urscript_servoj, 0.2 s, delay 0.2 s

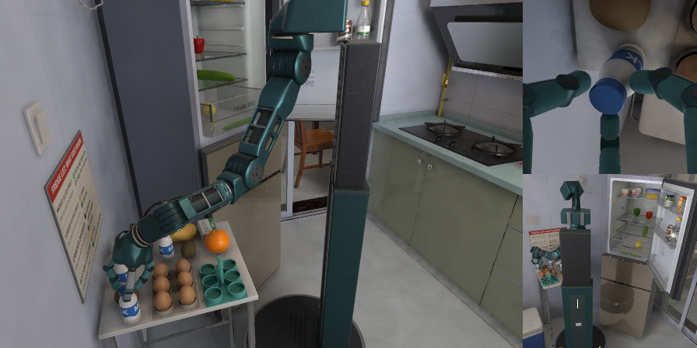R joints -60 35 58 -50 -64 -103, 452 453 921, 27 14 -95, -96 6 -27, 39, tips 0 -27 153, 24 14 152, -24 14 152. Torso joints 767. Base. Camera 16 1031 1529, 14 -90 -42, -99 -14 -2
servoj([-1.0554, 0.6142, 1.0101, -0.8694, -1.1212, -1.7967])
rq_move(188)
set_thumb([0.000, -0.027, 0.153])
set_index([0.024, 0.014, 0.152])
set_middle([-0.024, 0.014, 0.152])
set_torso([0.767])
set_base([0.000, 0.000, 0.0000])

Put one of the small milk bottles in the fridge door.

servoj([-1.0540, 0.6167, 0.9949, -0.8746, -1.1117, -1.7853])
rq_move(209)
set_thumb([0.000, -0.021, 0.153])
set_index([0.018, 0.011, 0.152])
set_middle([-0.020, 0.012, 0.153])
set_base([0.000, 0.000, -0.0001])
